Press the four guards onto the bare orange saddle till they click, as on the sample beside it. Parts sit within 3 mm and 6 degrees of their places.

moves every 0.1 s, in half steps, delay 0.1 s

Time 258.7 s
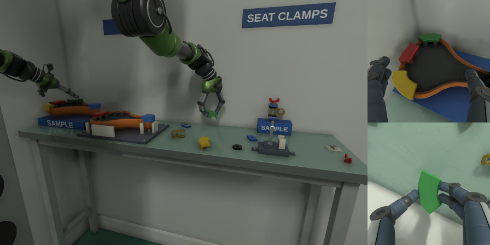C516 R527551466500600500407500463030t500476645i512523647m488523646e474473386 L354537491491558581599512503126t500575645i512426647m488426647e354477364

R378460508500456500500
R369478508500454500500
R365490509500454500500
R361496508500454500500
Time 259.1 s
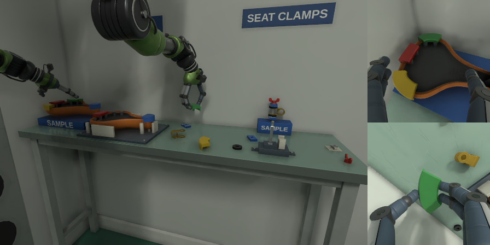C516 R508545467501600500419501441030t500476645i512523647m488523646e466477377 L354537491491558581599512503126t500575645i512426647m488426647e354477364

R361500510499454502500
R361500510499454502500
R361500510499454502500
R361498508500454500500
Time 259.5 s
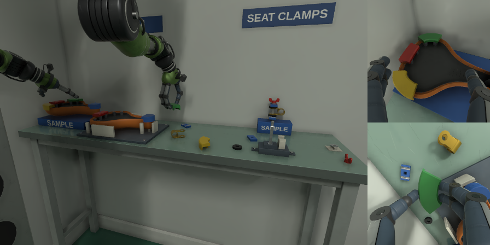C516 R482545469501600500440501420030t500476645i512523647m488523646e461478370 L354537491491558581599512503126t500575645i512426647m488426647e354477364

R361500508500454500500
R361498508500454500500
R361498508499454502500
R361498508499454502500
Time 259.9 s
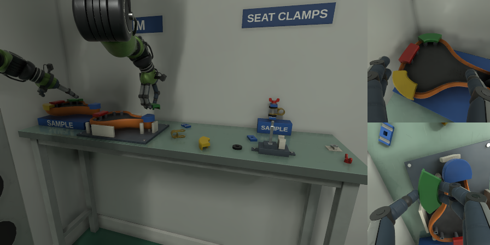C516 R462545470502600500460501409030t500476645i512523647m488523646e459478369 L354537491491558581599512503126t500575645i512426647m488426647e354477364

R361498508499454502500
R361498510501454502500
R363498508502454501500
R374496507500458500500
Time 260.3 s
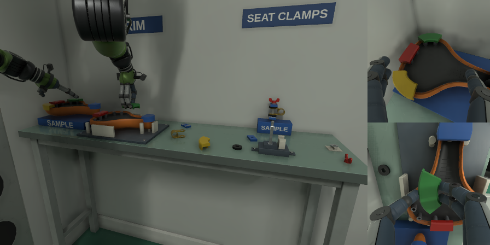C516 R439545472502600500485501401030t500476645i512523647m488523646e457478371 L354537491491558581599512503126t500575645i512426647m488426647e354477364

R388494507500462500500
R416492504499472502500
R439494502499480502500
R467494499
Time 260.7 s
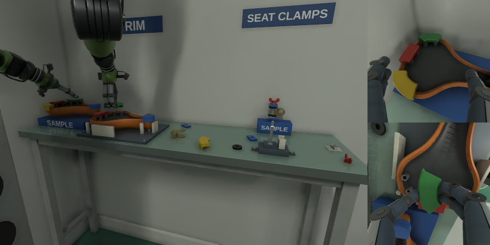C516 R421544473502600501505500400030t500476645i512523647m488523646e453477375 L354537491491558581599512503126t500575645i512426647m488426647e354477364

hold
hold
hold
hold
R503500505
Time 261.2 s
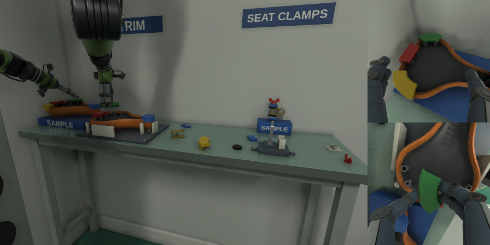C516 R418544473502600500508500400030t500476645i512523647m488523646e452477376 L354537491491558581599512503126t500575645i512426647m488426647e354477364

R503502511500498500500
R506506524
R509508536499496502500
R514510547499496502500
